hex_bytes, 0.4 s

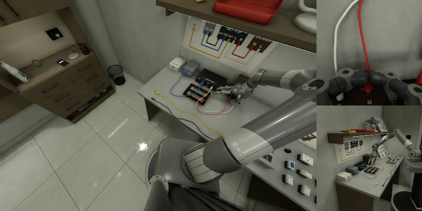R 565 707 482, -11 99 12, -75 -16 64, 0, tips 0 -14 158, 30 110 168, 0 9 161, -30 112 167. Base. Camera 740, 0 86 51, 100 0 0

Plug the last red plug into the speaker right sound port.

7DC7FE7FA7EC7D07D7FFF800800800800800800800800800800800800800800800
